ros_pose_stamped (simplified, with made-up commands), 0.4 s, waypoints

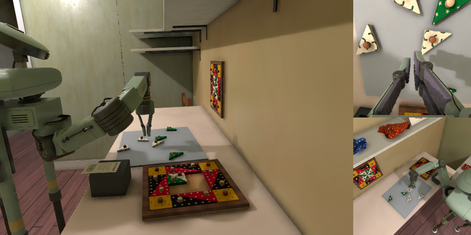R 565 164 90, 0 0 -100, 98 20 0, 6. Base. Camera 668 -890 426, 4 97 -25, 100 -5 -4
pose: {position: {x: 0.5650, y: 0.1643, z: 0.0903}, orientation: {x: 0.633, y: 0.774, z: 0.000, w: 0.000}}
gripper: {position: 0.0063}
base: {forward: 0.0000, left: 0.0000, turn_left: 0.000}

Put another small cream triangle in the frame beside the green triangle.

pose: {position: {x: 0.5274, y: 0.2750, z: 0.0780}, orientation: {x: 0.574, y: 0.819, z: -0.002, w: 0.001}}
gripper: {position: 0.0323}
base: {forward: -0.0002, left: 0.0001, turn_left: 0.000}
